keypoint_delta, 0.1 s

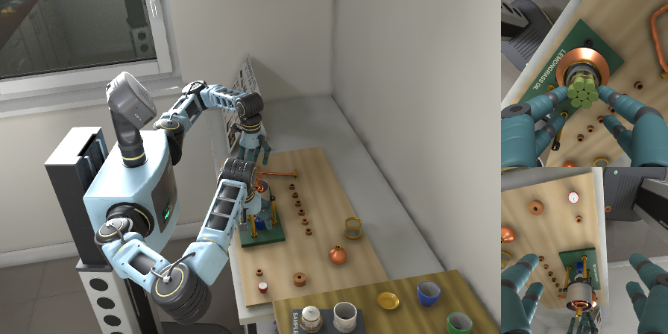R -75 851 974, 0 94 34, -100 0 1, 99, tips 19 -58 131, 19 57 131, -19 58 131, -19 -58 131. L -58 920 1338, 0 100 -1, 66 0 75, 28, tips 20 20 131, 19 -24 132, -19 -31 131, -19 30 131. Base. Camera 1110, -4 57 82, 100 8 0

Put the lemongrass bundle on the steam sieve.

R500500500495500500504500500t500501500i500500500m500499500r500501500 L500501499489499489509499511t500497499i500505499m500500500r500500500 B500500500
